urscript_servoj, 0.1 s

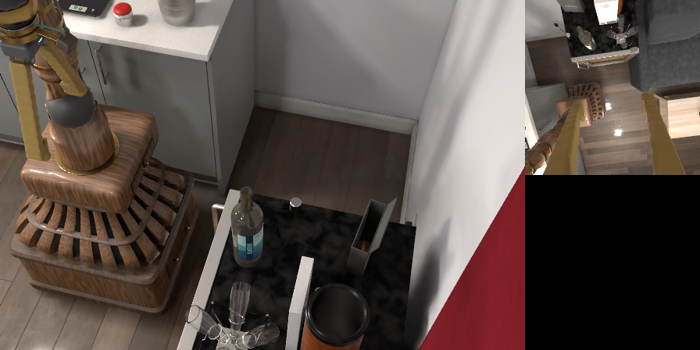R joints 56 -2 81 0 101 -56, 332 -458 618, 0 0 -100, 0 -100 0, 140. Camera 878 -1112 1516, -13 57 -81, 97 24 1
servoj([0.9734, -0.0349, 1.4119, 0.0007, 1.7635, -0.9734])
rq_move(0)

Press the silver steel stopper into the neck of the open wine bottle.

rq_move(73)
